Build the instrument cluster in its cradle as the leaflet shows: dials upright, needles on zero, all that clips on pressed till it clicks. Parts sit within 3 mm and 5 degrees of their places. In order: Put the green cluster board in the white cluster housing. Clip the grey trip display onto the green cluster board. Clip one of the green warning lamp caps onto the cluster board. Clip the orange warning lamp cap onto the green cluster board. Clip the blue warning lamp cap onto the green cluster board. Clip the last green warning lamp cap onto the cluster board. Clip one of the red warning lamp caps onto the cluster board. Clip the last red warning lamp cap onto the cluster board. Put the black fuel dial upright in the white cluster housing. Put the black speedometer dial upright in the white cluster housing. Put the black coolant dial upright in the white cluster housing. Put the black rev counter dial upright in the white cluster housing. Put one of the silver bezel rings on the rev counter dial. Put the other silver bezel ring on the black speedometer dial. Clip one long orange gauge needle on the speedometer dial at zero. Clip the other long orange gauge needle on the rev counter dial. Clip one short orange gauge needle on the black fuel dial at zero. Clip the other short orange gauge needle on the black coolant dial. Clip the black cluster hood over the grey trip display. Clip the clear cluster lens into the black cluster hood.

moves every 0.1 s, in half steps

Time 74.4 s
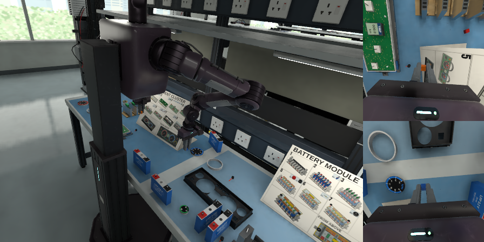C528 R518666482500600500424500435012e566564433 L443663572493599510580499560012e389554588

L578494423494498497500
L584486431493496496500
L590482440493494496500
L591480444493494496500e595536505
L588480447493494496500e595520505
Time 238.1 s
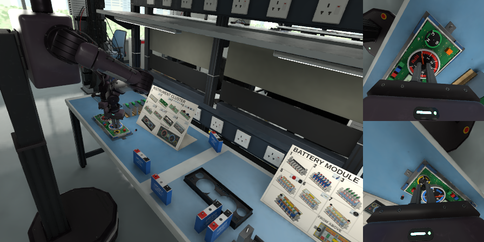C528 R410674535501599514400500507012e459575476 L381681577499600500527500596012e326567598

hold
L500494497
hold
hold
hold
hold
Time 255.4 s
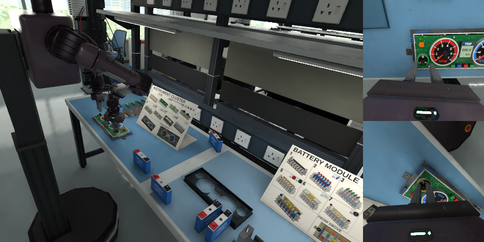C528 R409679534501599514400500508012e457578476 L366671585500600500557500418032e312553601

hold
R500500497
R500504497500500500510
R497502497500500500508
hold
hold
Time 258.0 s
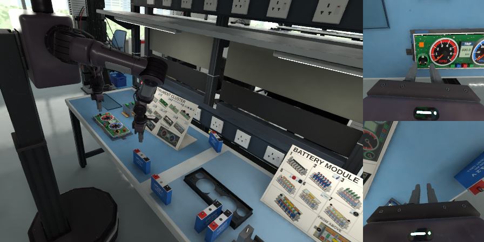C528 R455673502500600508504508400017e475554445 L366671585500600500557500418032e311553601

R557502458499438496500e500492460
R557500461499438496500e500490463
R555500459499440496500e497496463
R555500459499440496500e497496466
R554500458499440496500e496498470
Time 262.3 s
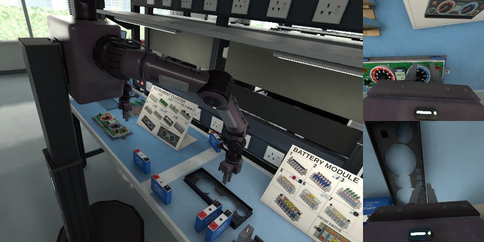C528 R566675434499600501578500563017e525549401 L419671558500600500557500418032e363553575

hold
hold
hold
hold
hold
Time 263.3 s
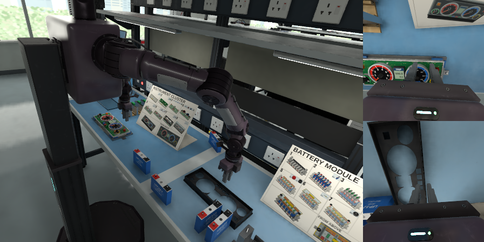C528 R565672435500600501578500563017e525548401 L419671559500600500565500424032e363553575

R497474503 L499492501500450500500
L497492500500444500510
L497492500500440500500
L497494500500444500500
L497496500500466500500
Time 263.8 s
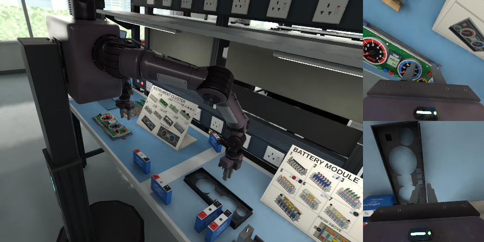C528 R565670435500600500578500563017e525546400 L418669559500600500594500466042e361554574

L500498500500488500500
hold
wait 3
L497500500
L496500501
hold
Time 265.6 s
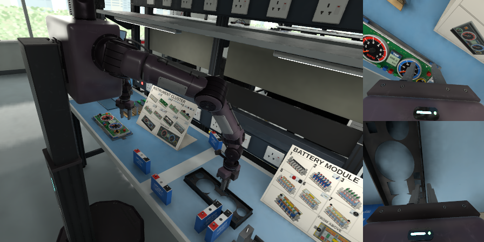C528 R566685434500600500578500563017e525556408 L418670560500600500595500468042e361554574

hold
R499496501500498500483
hold
R499498499
hold
hold
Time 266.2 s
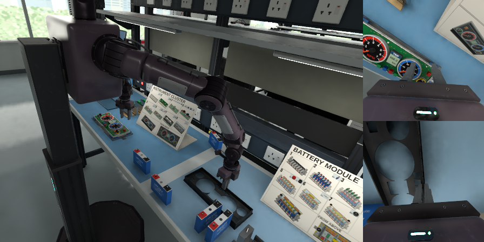C528 R566685435500600500577500563003e525556408 L418670560500600500595500468042e361554574

hold
hold
hold
R500474503
R506448506
R511430509
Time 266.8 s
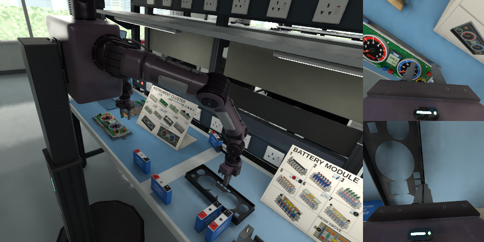C528 R567678435500600500577500563002e526553405 L418670559500600500595500468042e361554574

R510422510
R503414506
R493414496500502500500
R487418490
R485424487
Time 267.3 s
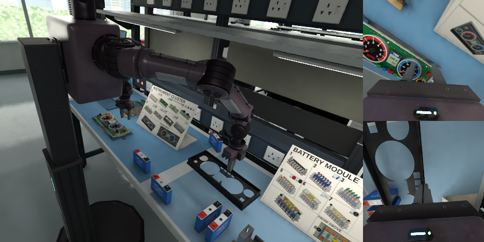C528 R567655435501600500578499563002e524540395 L418670559500600500595500468042e361554574

R487438490e488486467
R490454493
R493476496
hold
hold
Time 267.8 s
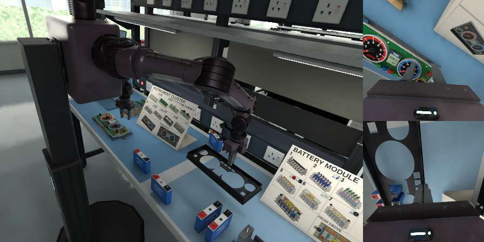C528 R565647434500600500578500563002e522538388 L418670559500600500595500468042e361554574

hold
B499504500
B497511500
B494519500
B492527500
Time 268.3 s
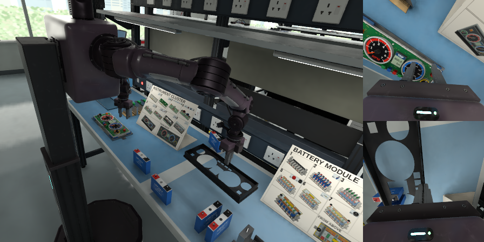C528 R561648437500600500578500563002e518538390 L414669562500600500595500468042e357554576

B490534500
B488540499
B486546499
B484551500
B483555500
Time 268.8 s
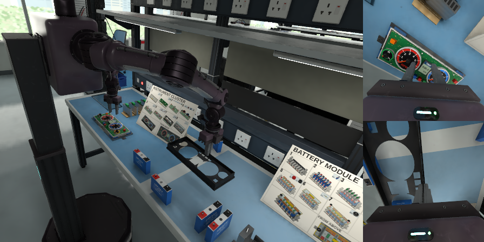C528 R538648451500600500578500563002e497538403 L391669576500600500595500468042e336554589

B482559500
B481562499
B481564499
B481565500
B480565500
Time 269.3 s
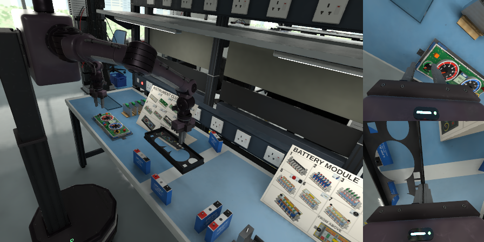C528 R507647470500600500578500563002e467538422 L360670596500600500595500467042e306554609

B480565499
B481563499
B482560500
B483556500
B484551500
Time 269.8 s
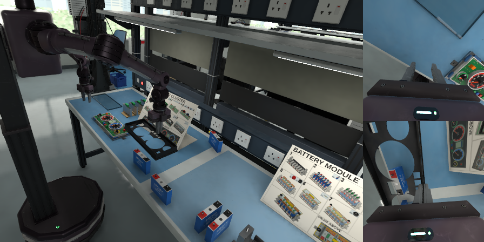C528 R477647489501600500578500562002e436538441 L331670615500600500594500467042e276554628

B486546500
B488541499
B490535499
B492527500
B494520500
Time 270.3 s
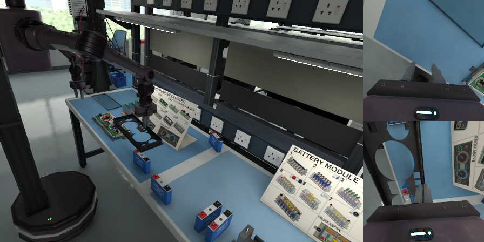C528 R460647500501600500578500562002e418538453 L314670626500600500594500467042e258554640

B496512500
hold
hold
hold
hold
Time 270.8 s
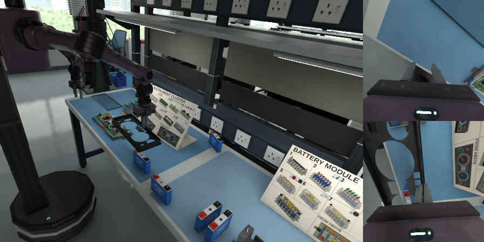C528 R459648500500600500578500562002e415538455 L313669626500600500594500467042e255554641

hold
hold
hold
hold
hold
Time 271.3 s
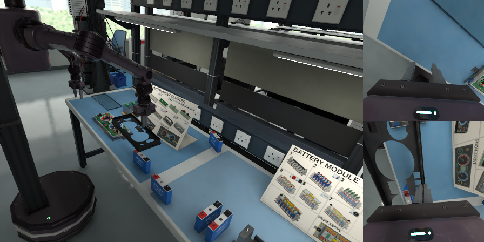C528 R459647500500600500578500562002e415538454 L312670627500600500594500467042e255554641

R489500506500512500500 L499498499500484500500
R477502514500524500500 L497496500500466500504
R469504517500530500500 L496494499500456500500
R466506520500532500500 L496492499500450500506
R467506521500532500500 L496492499500448500500
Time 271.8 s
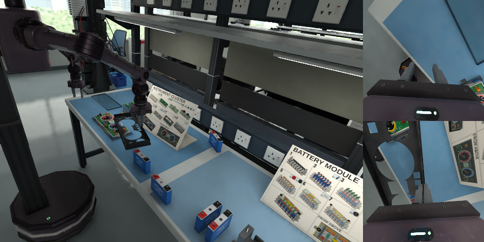C528 R452649505501600500591499541002e414539454 L312668627500600500600500504048e254554641

R467506521500532500500 L497494500500448500500
R466506520501534501500 L496494499500446500500
R469506520501534501500 L497492500500446500500
R467506518499534501500 L496494499500450500500
R467504521500532500500 L496494499500454500500
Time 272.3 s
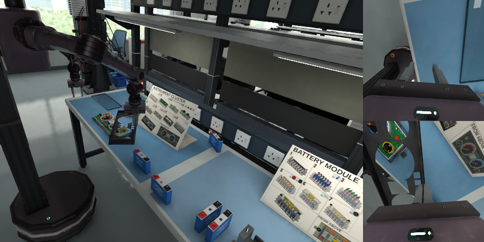C528 R444651510500600500600500509002e415541455 L311667626500600500586500551048e251555640

R467506521500532500500 L497494500501460499500e504496501
R469506520500534500500 L499496499501470499500
R469506520500534500500 L500498500500484500500
R466506520501534501500
R469506520501534501500
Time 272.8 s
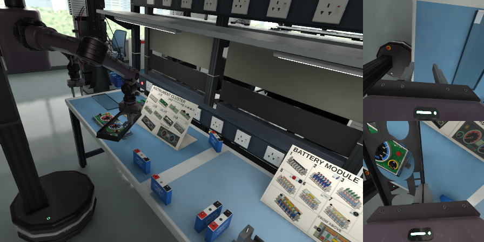C528 R436654516500600500597500476002e416543457 L312666627500600500575500566048e251554640

R469506520500532500500e507502518
R469506520500532500500
R467504521500534500500
R466506520500534500500
R467506518500534500500
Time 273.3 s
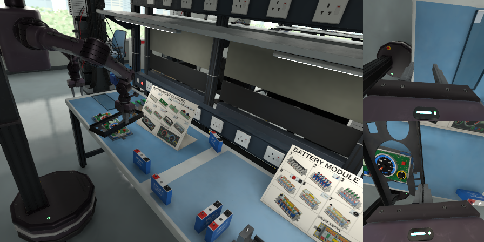C528 R427656522501600500584499446002e417545461 L311666627500600500575500566048e251554640

R469506520501534501500
R469506520501534501500
R469506520501534501500
R469506520500532500500
R469506520500532500500
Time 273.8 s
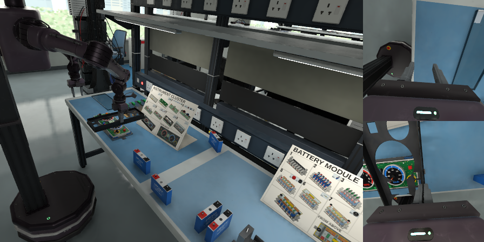C528 R419658528501600500562500422002e418548465 L311666626500600500575500566048e251554640

R467506521501534501500
R469506520500534500500
R467506518500534500500e504512527
R469506520501534499500e504508524
R469506520503532500500 L499498499
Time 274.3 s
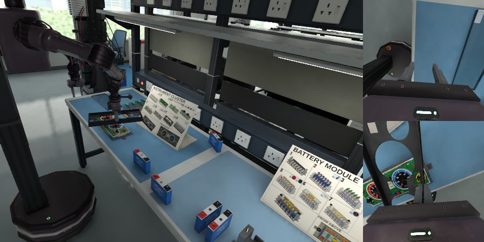C528 R410660534501600500533500406002e419551470 L311666627500600500575500566048e251554640

R467506518501532501500
R470506518500534500500
R470506518500534500500
R469508520501534501500
R469506520501534501500
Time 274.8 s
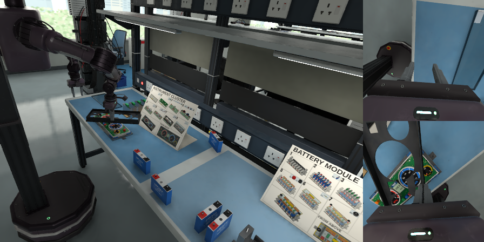C528 R403663539501600500504500400002e418556476 L311666627500600500575500566048e251554640

R467506518500532500500
R469506520501532499500
R470506518500534500500
R469506520501534501500
R469506520501534499500
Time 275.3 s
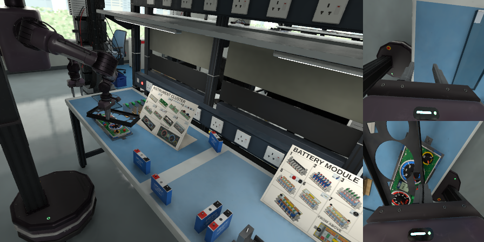C528 R394665545501600500469500405002e417561482 L311666627500600500575500566048e251554640

R470506518501534499500e494516534
R469506520501532501500
R469506520501532501500
R470506518500534500500
R470506518501534499500
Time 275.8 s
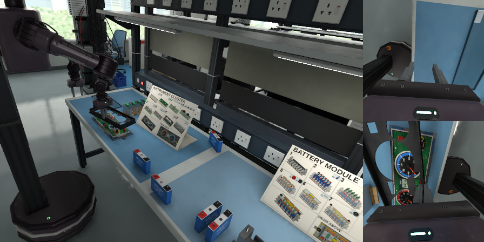C528 R385667551501600500439500420002e416566490 L311666627500600500575500566048e251554640

R469506517501532499500
R474506514500528500500
R480504511500520500500
R489500506501510501500
R497500500500504500500
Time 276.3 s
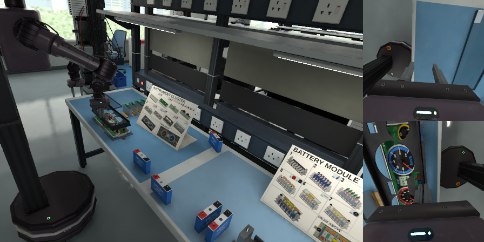C528 R380669554500600500425500434002e413571494 L311666627500600500575500566048e251554640

R500498497501502499500
R500498497
hold
hold
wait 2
R501498496 L501498496
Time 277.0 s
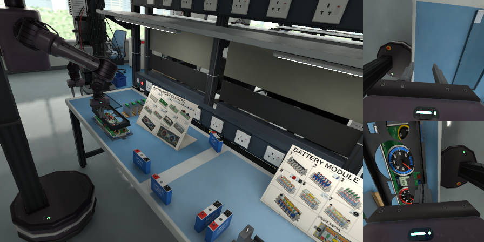C528 R380669554501600500425501434002e413571494 L311666627500600500575500566048e251554640

hold
hold
hold
R501516499
R501532499499502501500
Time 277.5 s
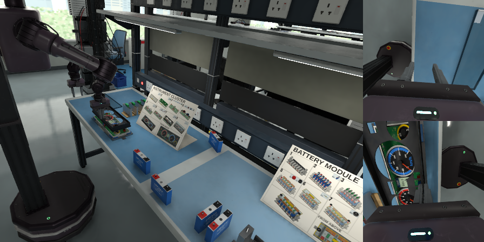C528 R381671554501600500425500434002e413571494 L312666626500600500575500566048e251554640

R506530497497502506500
R507518499497500511500
R506514497
R501512499
R493506499
